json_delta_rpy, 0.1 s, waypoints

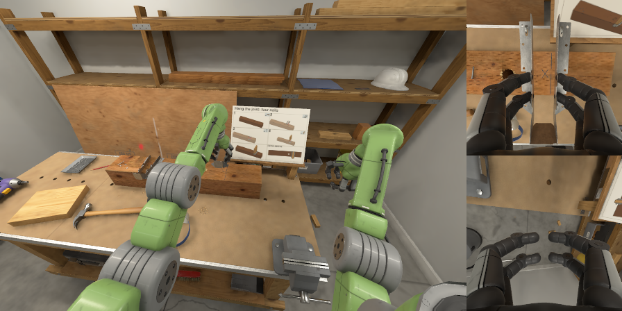R 533 -432 250, 26 0 -97, 97 -1 26, 12, tips 18 -14 131, 18 14 131, -18 14 131, -18 -13 130. L 733 22 239, 26 -4 -97, -18 -98 0, 35, tips 18 25 146, 18 -26 146, -18 -26 146, -18 26 146. Base. Camera 121 -6 727, 78 -4 -62, -5 -100 0

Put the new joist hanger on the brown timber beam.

{"right": {"position": {"x": 0.0, "y": 0.0, "z": -14.0}, "rotation": {"roll": 0.2, "pitch": -0.4, "yaw": 0.5}, "grip": 0.10, "thumb": {"thumb_x": 0.0, "thumb_y": 0.6, "thumb_z": -0.4}, "index": {"index_x": 0.0, "index_y": 0.8, "index_z": -0.3}, "middle": {"middle_x": 0.0, "middle_y": -0.2, "middle_z": -0.6}, "ring": {"ring_x": 0.0, "ring_y": -1.3, "ring_z": 0.5}}, "left": {"position": {"x": 0.0, "y": 0.0, "z": -14.0}, "rotation": {"roll": 0.0, "pitch": 0.0, "yaw": -0.4}, "grip": 0.17, "thumb": {"thumb_x": 0.0, "thumb_y": -16.0, "thumb_z": -5.2}, "index": {"index_x": 0.0, "index_y": 23.5, "index_z": -8.2}, "middle": {"middle_x": 0.0, "middle_y": 22.5, "middle_z": -8.1}, "ring": {"ring_x": 0.0, "ring_y": -22.8, "ring_z": -8.2}}, "base": {"forward": -0.2, "left": -0.1, "turn_left": 0.0}}
